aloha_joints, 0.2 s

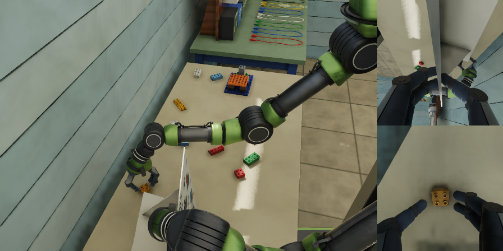R joints -6 39 56 17 -58 152, 750 -127 779, 0 0 -100, -87 -48 0, 45, tips 0 -31 145, 12 31 146, -12 31 146. L joints 14 33 113 43 -104 -163, 588 192 1068, -6 -57 -82, 99 -15 3, 0, tips 0 7 144, 12 -10 146, -12 -6 146. Torso joints 540. Base. Camera 531 580 1724, 4 -74 -67, -100 -1 -4
[0.241, 0.578, 1.966, 0.753, -1.821, -2.840, 0.00, 0.000, 0.007, 0.144, 0.012, -0.010, 0.146, -0.012, -0.006, 0.146, -0.097, 0.676, 0.980, 0.304, -1.020, 2.658, 0.36, 0.000, -0.031, 0.145, 0.012, 0.031, 0.146, -0.012, 0.031, 0.146, 0.540, 0.000, 0.000, 0.000]

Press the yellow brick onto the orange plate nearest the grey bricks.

[0.242, 0.578, 1.968, 0.755, -1.821, -2.840, 0.00, 0.000, -0.010, 0.136, 0.012, 0.005, 0.139, -0.012, 0.012, 0.136, -0.096, 0.673, 0.949, 0.301, -0.983, 2.661, 0.36, 0.000, -0.031, 0.145, 0.012, 0.030, 0.146, -0.012, 0.030, 0.146, 0.540, 0.000, 0.000, 0.000]
